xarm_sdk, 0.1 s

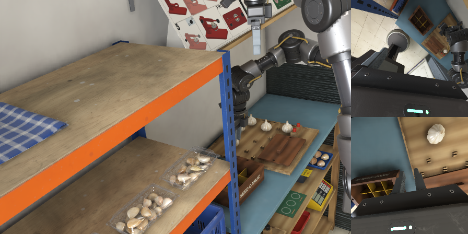R 610 -273 969, 10 -1 -100, -14 -99 0, 24. L 426 -42 1463, 0 0 -100, 34 -94 0, 110. Base. Camera 53 1015 1811, 49 -75 -45, -86 -49 -12
right.set_servo_cartesian([609.6, -273.2, 968.7, -179.9, -5.6, -8.2])
right.set_gripper_position(184)
left.set_servo_cartesian([425.9, -42.4, 1463.2, 179.9, 0.0, 19.9])
left.set_gripper_position(850)
base.move(0.0, 0.0, 0.0)

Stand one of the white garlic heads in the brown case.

right.set_servo_cartesian([639.0, -326.7, 967.4, -180.1, -8.5, -7.7])
left.set_servo_cartesian([426.0, -42.6, 1463.2, 180.0, 0.0, 19.9])
